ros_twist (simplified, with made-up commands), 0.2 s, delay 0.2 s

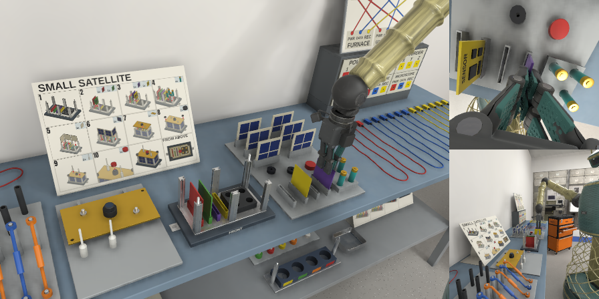R 522 -315 896, 0 0 -100, -46 -89 0, 2. Camera 333 580 1518, 42 -70 -57, -82 -56 9

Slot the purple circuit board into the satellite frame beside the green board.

twist: {linear: {x: -0.003, y: 0.003, z: 0.122}, angular: {x: 0.00, y: 0.00, z: 0.00}}
gripper: {position: 0.000}
